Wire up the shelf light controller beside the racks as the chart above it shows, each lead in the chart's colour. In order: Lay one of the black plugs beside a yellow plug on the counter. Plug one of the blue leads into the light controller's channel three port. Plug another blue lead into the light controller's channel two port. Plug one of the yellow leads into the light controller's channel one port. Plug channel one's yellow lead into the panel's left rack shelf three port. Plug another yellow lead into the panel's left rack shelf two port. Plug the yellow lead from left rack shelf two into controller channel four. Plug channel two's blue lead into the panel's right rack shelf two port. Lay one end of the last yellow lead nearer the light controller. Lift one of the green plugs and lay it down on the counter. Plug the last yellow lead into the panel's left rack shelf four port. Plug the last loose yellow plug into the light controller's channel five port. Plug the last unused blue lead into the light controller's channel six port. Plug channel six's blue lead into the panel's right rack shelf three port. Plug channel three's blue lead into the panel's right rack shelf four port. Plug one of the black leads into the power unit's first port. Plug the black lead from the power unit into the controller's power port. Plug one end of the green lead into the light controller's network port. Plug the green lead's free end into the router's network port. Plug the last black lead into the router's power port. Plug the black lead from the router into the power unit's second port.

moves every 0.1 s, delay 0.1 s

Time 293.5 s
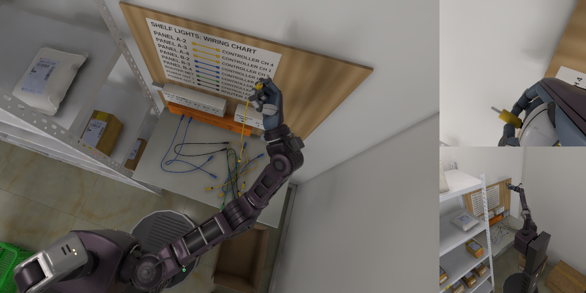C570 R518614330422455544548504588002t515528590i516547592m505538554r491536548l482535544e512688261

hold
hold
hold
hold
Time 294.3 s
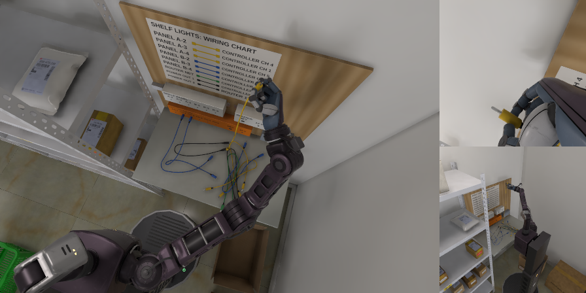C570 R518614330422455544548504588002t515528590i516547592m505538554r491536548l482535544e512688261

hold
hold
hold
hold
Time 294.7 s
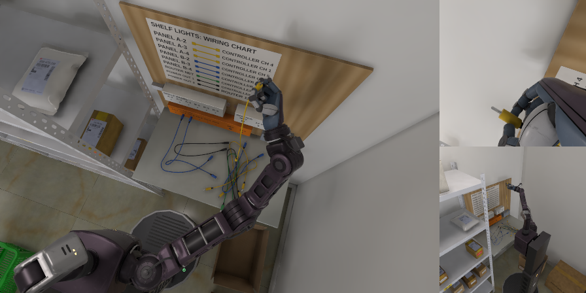C570 R518614330422455544548504588002t515528590i516547592m505538554r491536548l482535544e512688261

hold
hold
hold
hold
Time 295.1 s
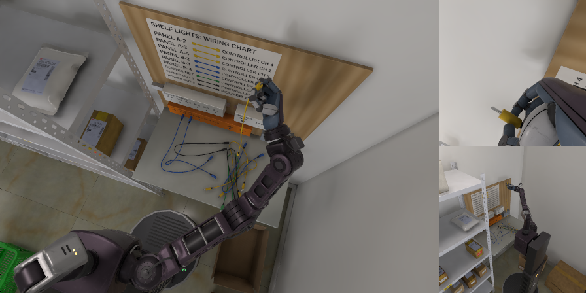C570 R518614330422455544548504588002t515528590i516547592m505538554r491536548l482535544e512688261

hold
hold
hold
hold
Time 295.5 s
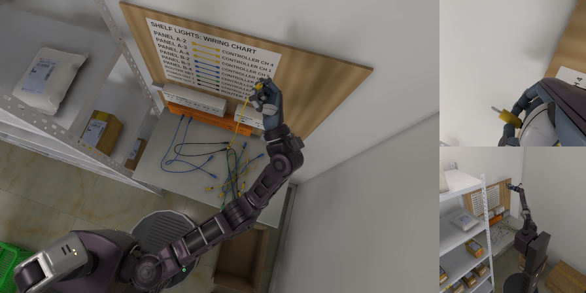C570 R518614330422455544548504588002t515528590i516547592m505538554r491536548l482535544e512688261

hold
hold
hold
hold
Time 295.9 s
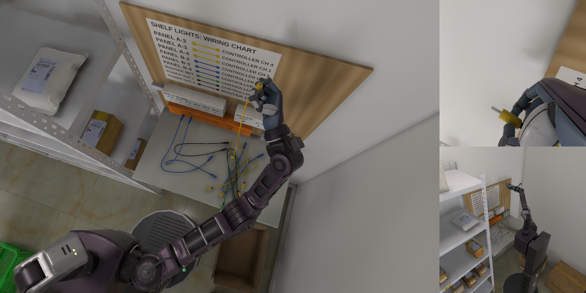C570 R518614330422455544548504588002t515528590i516547592m505538554r491536548l482535544e512688261

hold
hold
hold
hold
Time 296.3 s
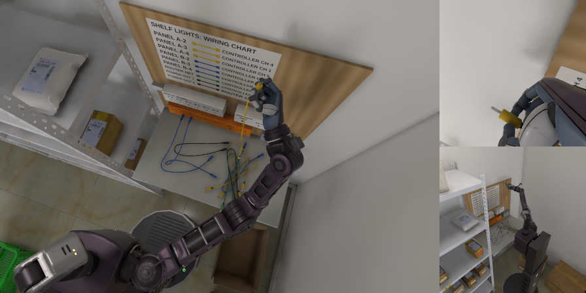C570 R518614330422455544548504588002t515528590i516547592m505538554r491536548l482535544e512688261

hold
hold
hold
hold
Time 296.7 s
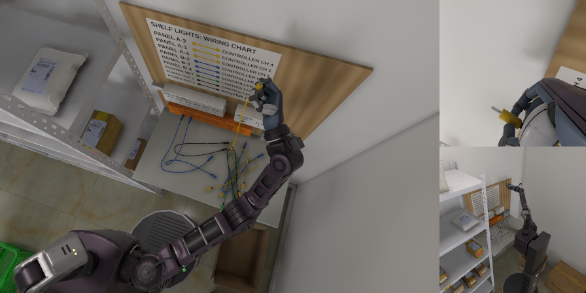C570 R518614330422455544548504588002t515528590i516547592m505538554r491536548l482535544e512688261

hold
hold
hold
hold
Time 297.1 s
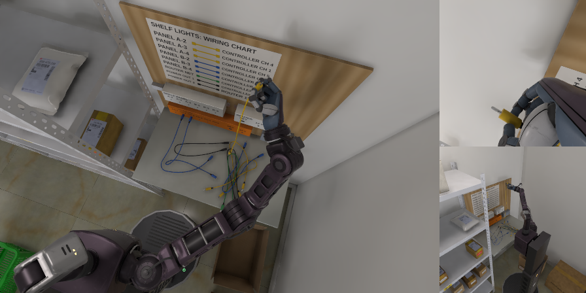C570 R518614330422455544548504588002t515528590i516547592m505538554r491536548l482535544e512688261

hold
hold
hold
hold
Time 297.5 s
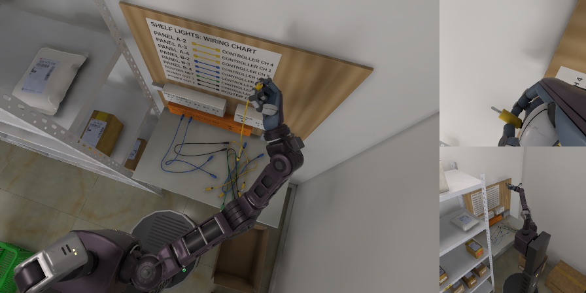C570 R518614330422455544548504588002t515528590i516547592m505538554r491536548l482535544e512688261

hold
hold
hold
hold
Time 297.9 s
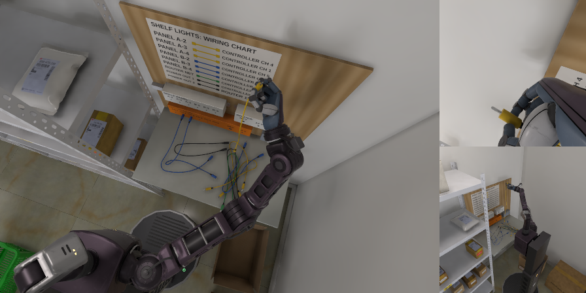C570 R518614330422455544548504588002t515528590i516547592m505538554r491536548l482535544e512688261

hold
hold
hold
hold
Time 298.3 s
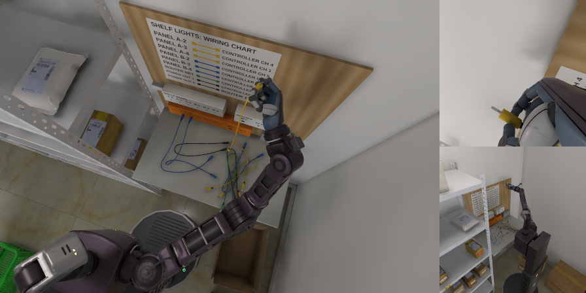C570 R518614330422455544548504588002t515528590i516547592m505538554r491536548l482535544e512688261

hold
hold
hold
hold
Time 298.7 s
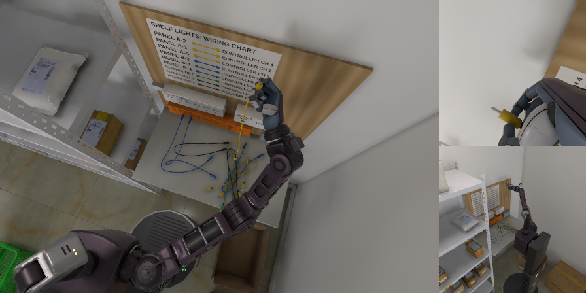C570 R518614330422455544548504588002t515528590i516547592m505538554r491536548l482535544e512688261

hold
hold
hold
hold
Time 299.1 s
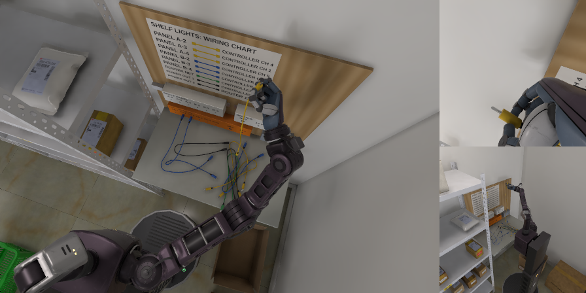C570 R518614330422455544548504588002t515528590i516547592m505538554r491536548l482535544e512688261

hold
hold
hold
hold
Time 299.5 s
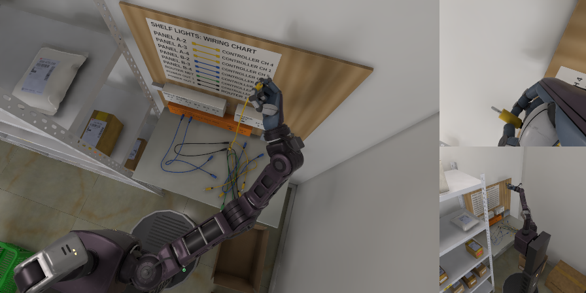C570 R518614330422455544548504588002t515528590i516547592m505538554r491536548l482535544e512688261

hold
hold
hold
hold
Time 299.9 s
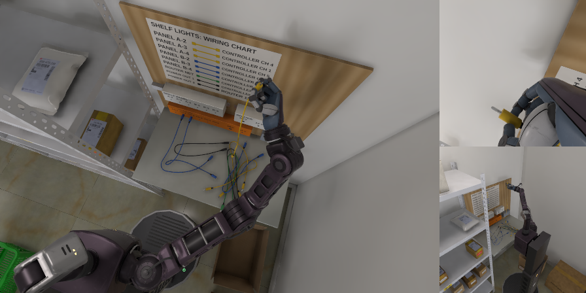C570 R518614330422455544548504588002t515528590i516547592m505538554r491536548l482535544e512688261

hold
hold
hold
hold
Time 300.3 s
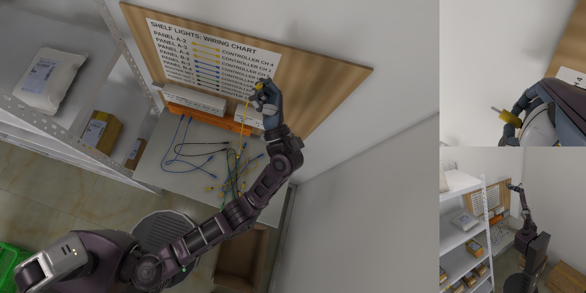C570 R518614330422455544548504588002t515528590i516547592m505538554r491536548l482535544e512688261

hold
hold
hold
hold
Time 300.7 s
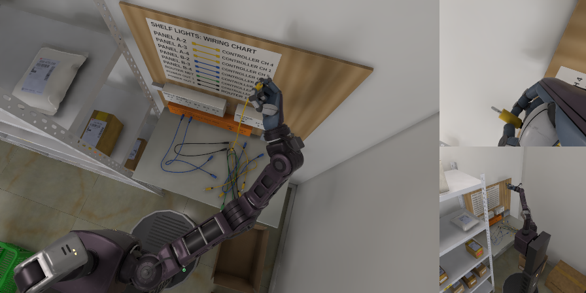C570 R518614330422455544548504588002t515528590i516547592m505538554r491536548l482535544e512688261

hold
hold
hold
hold
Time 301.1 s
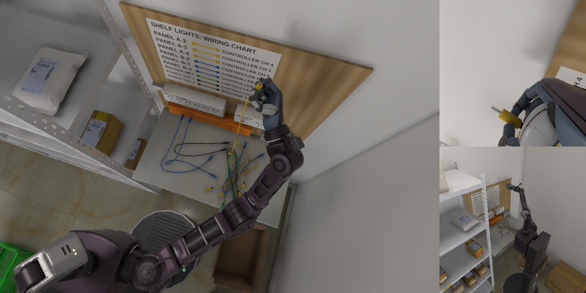C570 R518614330422455544548504588002t515528590i516547592m505538554r491536548l482535544e512688261

hold
hold
hold
hold
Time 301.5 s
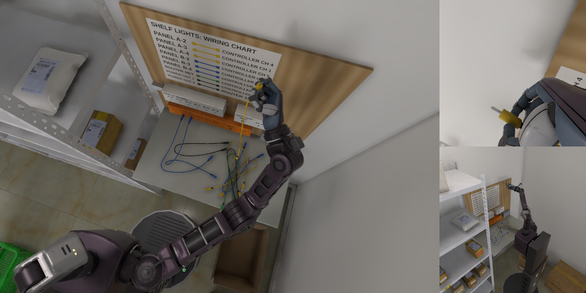C570 R518614330422455544548504588002t515528590i516547592m505538554r491536548l482535544e512688261

hold
hold
hold
hold
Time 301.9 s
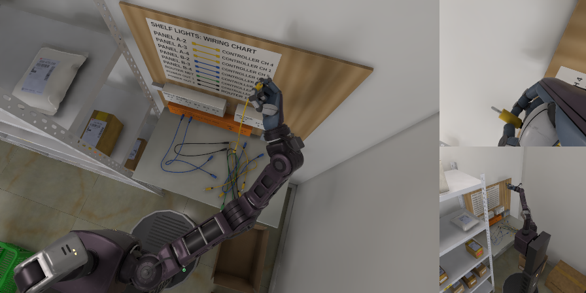C570 R518614330422455544548504588002t515528590i516547592m505538554r491536548l482535544e512688261

hold
hold
hold
hold
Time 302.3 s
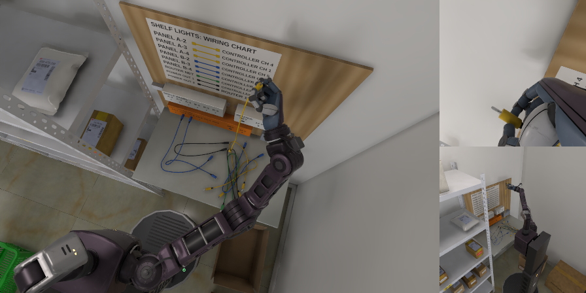C570 R518614330422455544548504588002t515528590i516547592m505538554r491536548l482535544e512688261

hold
hold
hold
hold
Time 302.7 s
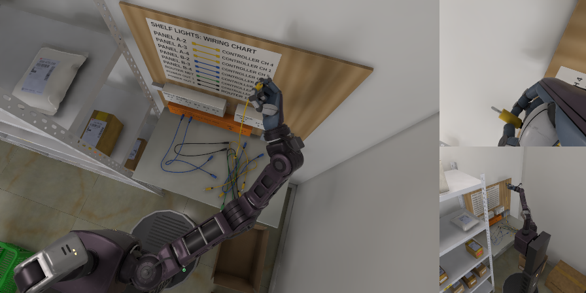C570 R518614330422455544548504588002t515528590i516547592m505538554r491536548l482535544e512688261

hold
hold
hold
hold
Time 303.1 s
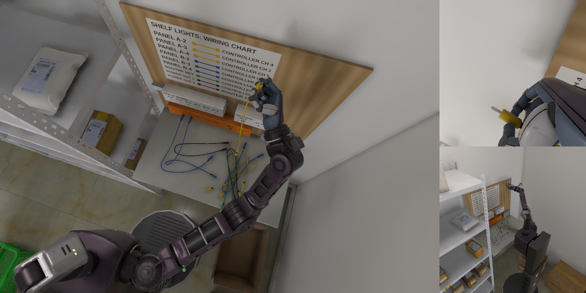C570 R518614330422455544548504588002t515528590i516547592m505538554r491536548l482535544e512688261

hold
hold
hold
hold
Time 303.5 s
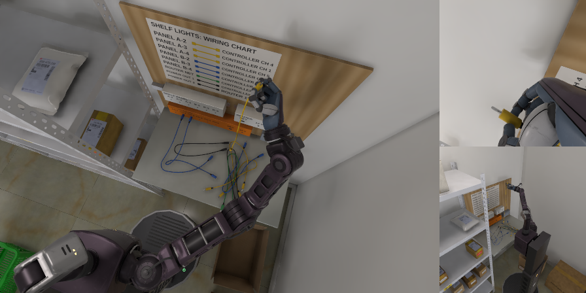C570 R518614330422455544548504588002t515528590i516547592m505538554r491536548l482535544e512688261

hold
Rt500503499i500496497
hold
hold
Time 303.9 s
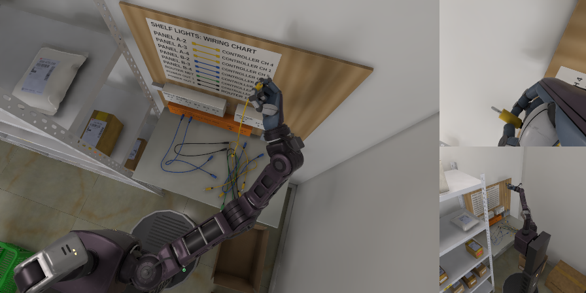C570 R518614330422455544548504588002t515528590i516547591m505538554r491536548l482535544e512688261

hold
hold
hold
hold
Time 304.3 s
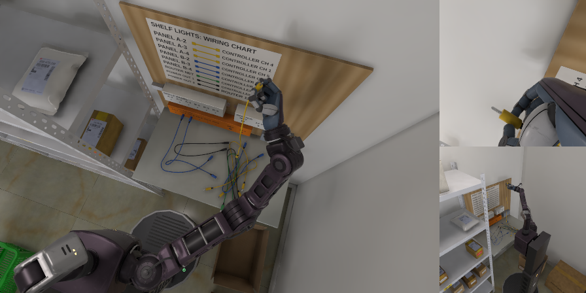C570 R518614330422455544548504588002t515528590i516547591m505538554r491536548l482535544e512688261

hold
hold
hold
hold
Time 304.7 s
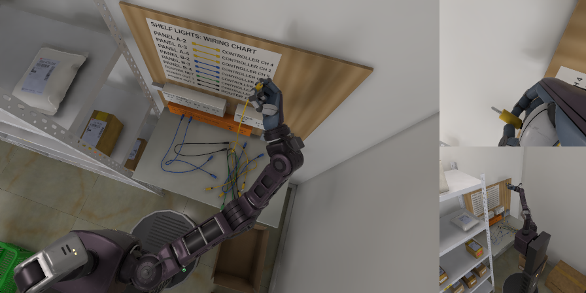C570 R518614330422455544548504588002t515528590i516547591m505538554r491536548l482535544e512688261

hold
hold
hold
hold
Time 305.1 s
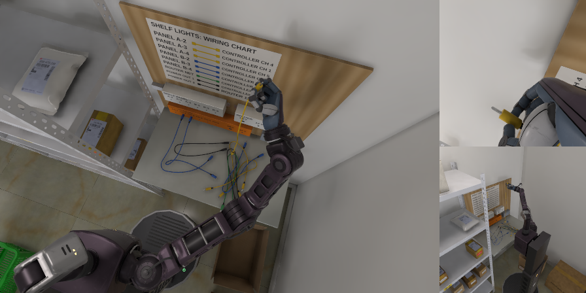C570 R518614330422455544548504588002t515528590i516547591m505538554r491536548l482535544e512688261

hold
hold
hold
hold
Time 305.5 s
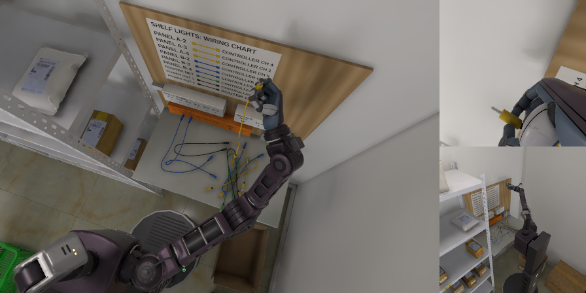C570 R518614330422455544548504588002t515528590i516547591m505538554r491536548l482535544e512688261

hold
hold
hold
hold
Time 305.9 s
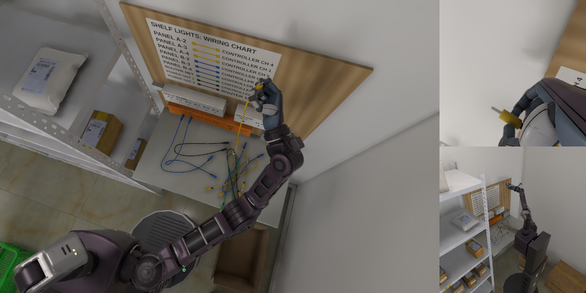C570 R518614330422455544548504588002t515528590i516547590m505538554r491536548l482535544e512688261

hold
hold
hold
hold
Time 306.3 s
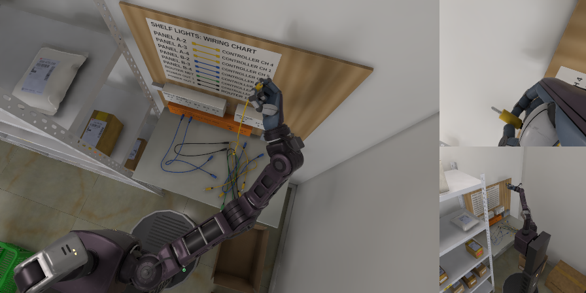C570 R518614330422455544548504588002t515528590i516547590m505538554r491536548l482535544e512688261

hold
hold
Rt500505498i500497499
hold
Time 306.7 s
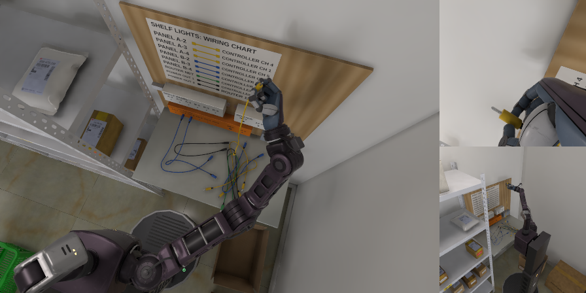C570 R518614330422455544548504588002t515528590i516547590m505538554r491536548l482535544e512688261

hold
hold
hold
hold
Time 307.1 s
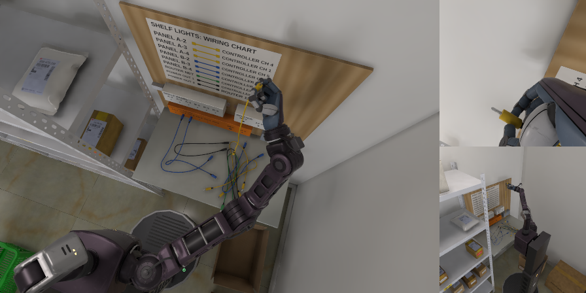C570 R518614330422455544548504588002t514528590i515547591m505538554r491536548l482535544e512688261

hold
hold
hold
hold
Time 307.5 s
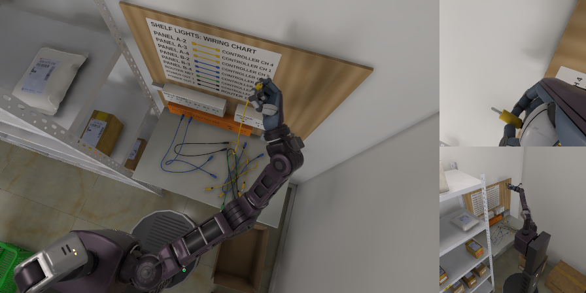C570 R518614330422455544548504588002t514528590i515547591m505538554r491536548l482535544e512688261

hold
hold
hold
hold
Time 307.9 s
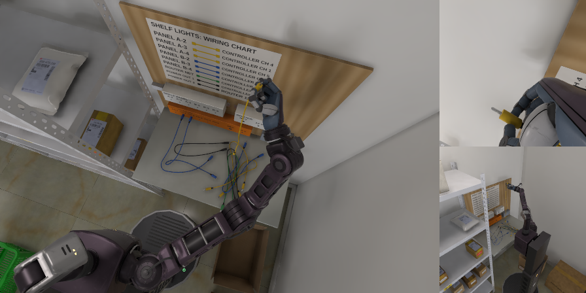C570 R518614330422455544548504588002t514528590i515547591m505538554r491536548l482535544e512688261

hold
hold
R494498498500499499500
R490497497501498498500
R487497496502498497500
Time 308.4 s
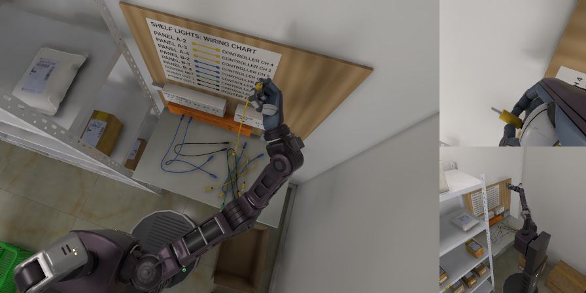C570 R518614330422455544548503588002t514528590i515547591m505538554r491536548l482535544e512688261

R486498497502498497500
R486499497502498497500
R487501496502498497500
R487504496501497497500
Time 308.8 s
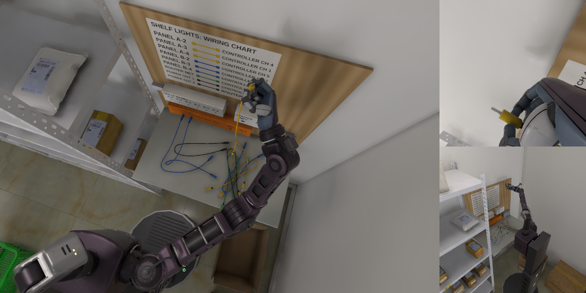C570 R513613329419457541545500589002t514528590i515547591m505538554r491536548l482535544e512689261

R487507496501497497500
R486509496501497498500
R487511496502497498500
R487513496501497498500
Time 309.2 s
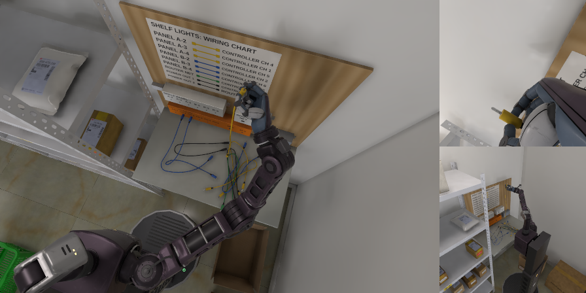C570 R508616327416460537542497591002t514528590i515547591m505538554r491536548l482535544e512692261

R487515496501497498500
R487516496501497498500
R489520496500497498500
R495530497497499501500
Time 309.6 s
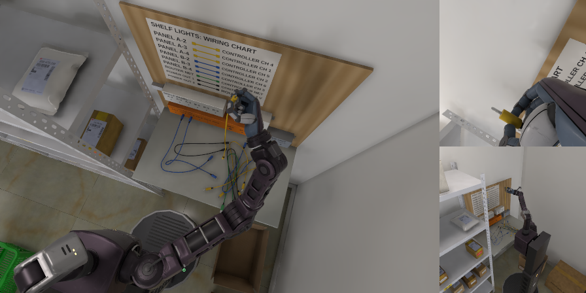C570 R504622326414461533538494592002t514528590i515547591m505538554r491536548l482535544e512699260

R498542497494500503500
R489547493493498502500
R475546489492496499500
R462542486490494497500
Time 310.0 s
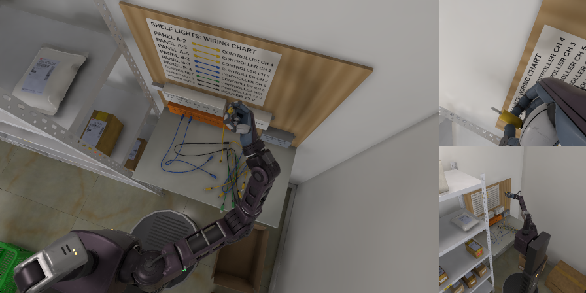C570 R502637325415461535537501593002t514528590i515547591m505538554r491536548l482535544e513711254

R455540485489493496500
R452540485488491495500
R453540486487491495500
R455542488485490496500
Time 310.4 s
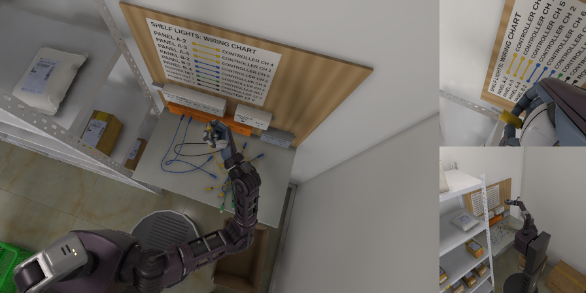C570 R485654319410469532529514595002t514528590i515547591m505538554r491536548l482535544e514720243

R456544489483490497500
R457546490481490498500
R458547490480490498500
R459547491480490498500
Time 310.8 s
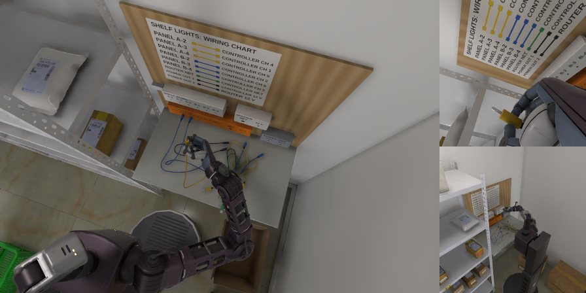C570 R468672315406479526518534592002t514528590i515547591m505538554r491536548l482535544e514724237

R459547492479489498500
R460547492477489498500
R460548491476489497500
R460547491476490496500
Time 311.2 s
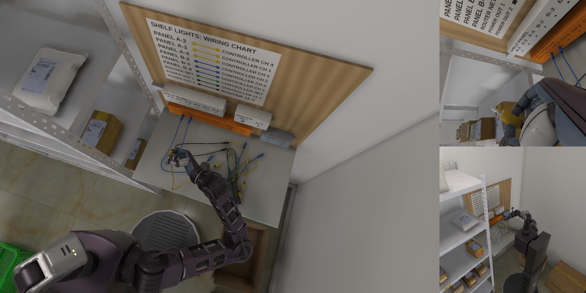C570 R452691311403486518506560580002t514528590i515547591m505538554r491536548l482535544e513726236

R459546493476489496500
R458544502476489495500
R460540513477491493500e483503541
R468537528478495491500e487488546
